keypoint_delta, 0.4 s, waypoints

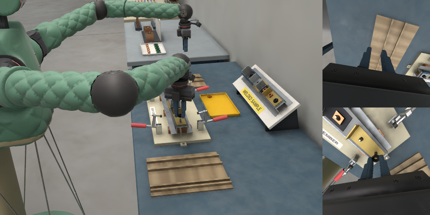R 51 637 1269, 0 100 0, 92 0 -40, 17. L 117 576 1988, 0 100 -1, 11 -1 -99, 26. Base. Camera 748, -2 43 90, 100 4 0

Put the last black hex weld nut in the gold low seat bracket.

R500515500516501493485501507 L500500500
